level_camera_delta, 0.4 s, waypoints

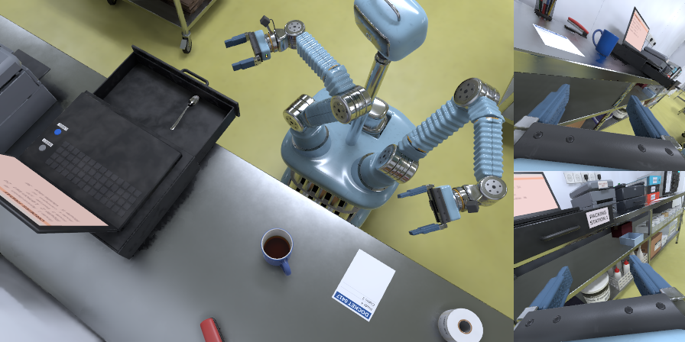R -127 1041 879, -96 9 -27, -27 2 96, 94. L 375 1041 314, -97 10 -24, -26 -31 91, 94. Camera 1037, -4 92 40, 100 4 0

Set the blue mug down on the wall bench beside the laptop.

R500415500 L500415500500500500500
